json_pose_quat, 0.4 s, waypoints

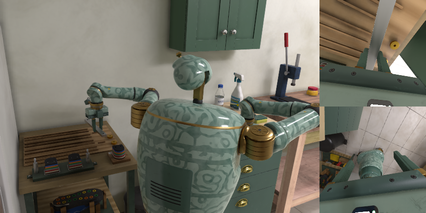R 432 -129 936, 0 0 -100, 0 -100 0, 110. L 183 589 950, -1 0 -100, 90 -44 -1, 25. Base. Camera -859 -369 1564, 83 46 -33, 49 -87 2
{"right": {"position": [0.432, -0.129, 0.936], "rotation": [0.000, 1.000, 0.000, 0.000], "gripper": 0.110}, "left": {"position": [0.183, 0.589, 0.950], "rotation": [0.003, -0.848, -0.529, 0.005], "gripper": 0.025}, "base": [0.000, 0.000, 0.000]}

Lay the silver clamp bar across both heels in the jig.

{"right": {"rotation": [0.000, 1.000, 0.001, -0.001]}, "left": {"position": [0.104, 0.567, 0.990], "rotation": [0.003, -0.680, -0.733, 0.005], "gripper": 0.013}}
